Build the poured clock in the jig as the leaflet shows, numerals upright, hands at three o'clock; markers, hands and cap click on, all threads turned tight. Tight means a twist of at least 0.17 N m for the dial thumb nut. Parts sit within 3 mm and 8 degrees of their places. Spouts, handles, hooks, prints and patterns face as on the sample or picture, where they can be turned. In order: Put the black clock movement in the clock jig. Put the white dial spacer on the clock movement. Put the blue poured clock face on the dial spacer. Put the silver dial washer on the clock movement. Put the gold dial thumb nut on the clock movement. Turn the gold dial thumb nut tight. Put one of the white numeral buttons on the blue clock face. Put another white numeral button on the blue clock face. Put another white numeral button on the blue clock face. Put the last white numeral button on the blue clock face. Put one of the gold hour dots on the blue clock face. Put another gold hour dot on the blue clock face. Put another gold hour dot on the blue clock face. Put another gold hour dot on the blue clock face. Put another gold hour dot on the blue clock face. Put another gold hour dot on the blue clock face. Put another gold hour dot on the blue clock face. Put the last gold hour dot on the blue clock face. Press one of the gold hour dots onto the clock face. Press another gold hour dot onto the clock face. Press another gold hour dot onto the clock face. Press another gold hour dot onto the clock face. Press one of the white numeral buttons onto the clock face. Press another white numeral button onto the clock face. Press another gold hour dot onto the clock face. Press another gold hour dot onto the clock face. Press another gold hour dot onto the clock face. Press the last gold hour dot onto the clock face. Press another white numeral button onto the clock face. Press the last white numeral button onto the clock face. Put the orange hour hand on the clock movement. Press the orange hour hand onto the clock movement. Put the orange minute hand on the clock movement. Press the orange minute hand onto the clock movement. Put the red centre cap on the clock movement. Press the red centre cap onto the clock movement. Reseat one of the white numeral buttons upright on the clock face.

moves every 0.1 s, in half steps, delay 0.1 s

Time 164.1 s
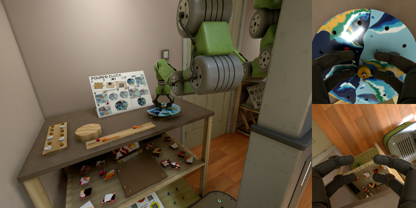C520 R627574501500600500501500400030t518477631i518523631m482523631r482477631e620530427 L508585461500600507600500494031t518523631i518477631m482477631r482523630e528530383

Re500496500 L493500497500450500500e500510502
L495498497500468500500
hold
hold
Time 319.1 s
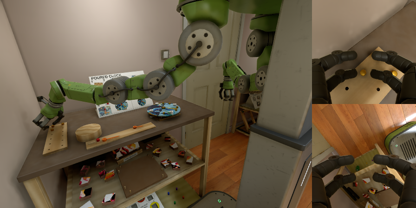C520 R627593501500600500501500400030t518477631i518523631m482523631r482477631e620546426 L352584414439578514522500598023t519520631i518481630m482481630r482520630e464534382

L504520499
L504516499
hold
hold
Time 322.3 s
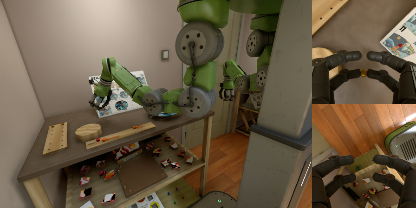C520 R627593501500600500501500400030t518477631i518523631m482523631r482477631e619546426 L418569435456589513529500596007t518512631i518488630m482487631r482513631e500548385

L606484521496506486500e538498500
Re500502500 L608484516497510492500e549498491
L611484514497514496500e556500480
L612486507500516500500
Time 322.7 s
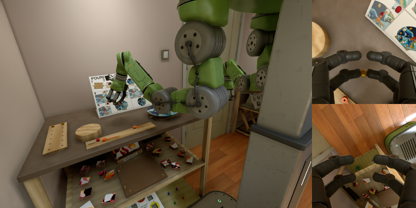C520 R627593501500600500501500400030t518477631i518523631m482523631r482477631e620546426 L441566439463592513534500594007t518512631i518488630m482488631r482513631e509548384

L610486504503518506500r500495498
L611486502505522509500
L611486498508524513500
L613488495510526515500e553532435
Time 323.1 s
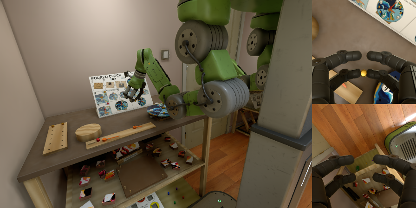C520 R627593501500600500501500400030t518477631i518523631m482523631r482477631e620546426 L465562440459589522548500588007t518512631i518488630m482488631r482512631e523550375

Re500504502 L610490494511526517500m500505498e545536433
Re500498500 L602502491510524515500e534536430
L588514493512522512500
L562532495509516509500
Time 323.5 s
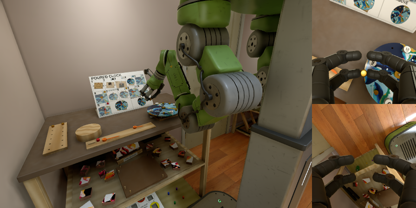C520 R627593501500600500501500400030t518477631i518523631m482523631r482477631e620546426 L488561440454581537563500578008t518512631i518488630m482488631r482512631e533558361

L538548496505510505500
L520556497r500495498
L508556499500502500500
L502550498
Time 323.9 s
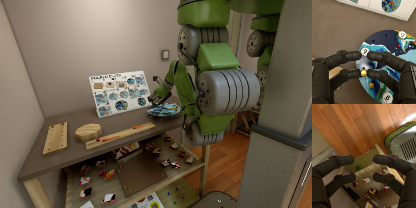C520 R627593501500600500501500400030t518477631i518523631m482523631r482477631e620546426 L495571439453578542567501574008t518512631i518488630m482488631r482512631e536563349

L500540498
L500522498
Lr500494498
hold
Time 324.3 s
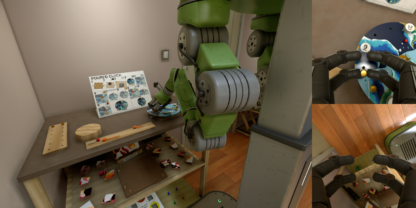C520 R627593501500600500501500400030t518477631i518523631m482523631r482477631e620546426 L495579440453578542568501574008t518512631i518488630m482488631r482512631e536565345

Lm500506498
Lm500506497
hold
L499500496
hold
